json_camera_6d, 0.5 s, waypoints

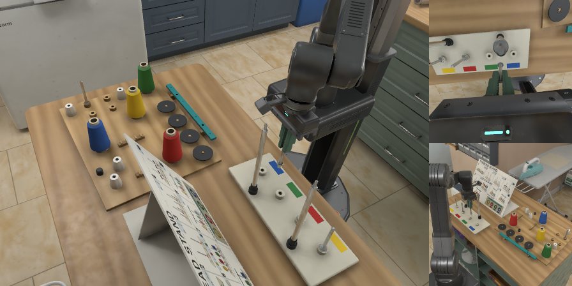R 168 5 840, -6 70 71, -47 -65 60, 7. Base. Camera 764, 4 -70 -72
{"arm": {"position": [0.168, 0.005, 0.840], "rotation": [-0.883, 0.299, -0.362, -0.466, -0.652, 0.598], "gripper": 0.007}, "base": [0.000, 0.000, 0.000]}

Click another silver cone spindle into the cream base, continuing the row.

{"arm": {"position": [0.175, 0.063, 0.844], "rotation": [-0.887, 0.294, -0.357, -0.459, -0.655, 0.600], "gripper": 0.000}, "base": [0.000, 0.000, 0.000]}
